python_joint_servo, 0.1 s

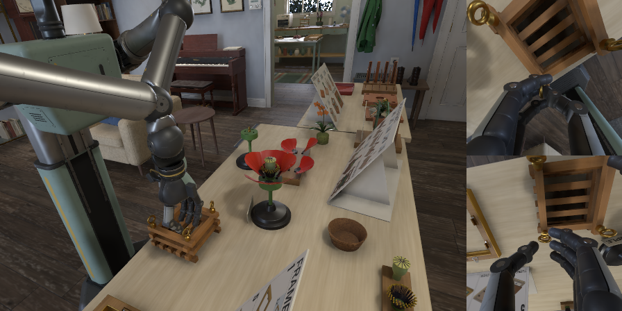R joints 107 28 -122 96 -65 12 71, 554 -176 137, 0 0 -100, 9 100 0, 17, tips 0 -18 145, 23 16 147, 0 16 146, -23 16 147. L joints 115 -7 -130 103 -44 16 -116, 438 -45 110, 0 1 -100, -68 -73 -1, 0, tips 0 3 143, 23 3 142, 0 -10 147, -23 6 142. Torso joints 744. Base. Camera 919 -588 607, -39 79 -48, 91 41 -7
right.servo_j([1.870, 0.497, -2.132, 1.674, -1.127, 0.214, 1.244])
right.gripper.move(0.017)
right.move_thumb(0.000, -0.018, 0.145)
right.move_index(0.023, 0.016, 0.147)
right.move_middle(0.000, 0.016, 0.146)
right.move_ring(-0.023, 0.016, 0.147)
left.servo_j([2.011, -0.123, -2.268, 1.793, -0.767, 0.279, -2.021])
left.gripper.move(0.000)
left.move_thumb(0.000, 0.003, 0.143)
left.move_index(0.023, 0.003, 0.142)
left.move_middle(0.000, -0.010, 0.147)
left.move_ring(-0.023, 0.006, 0.142)
torso.move(0.744)
base.move(0.000, 0.000, 0.000)

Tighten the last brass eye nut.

right.servo_j([1.905, 0.475, -2.191, 1.680, -1.075, 0.240, 0.764])
right.gripper.move(0.018)
right.move_thumb(0.000, -0.019, 0.145)
left.servo_j([2.046, -0.141, -2.315, 1.808, -0.689, 0.288, -2.461])
left.move_thumb(0.000, -0.010, 0.136)
left.move_index(0.023, 0.003, 0.143)
left.move_middle(0.000, 0.004, 0.142)
left.move_ring(-0.023, 0.007, 0.142)
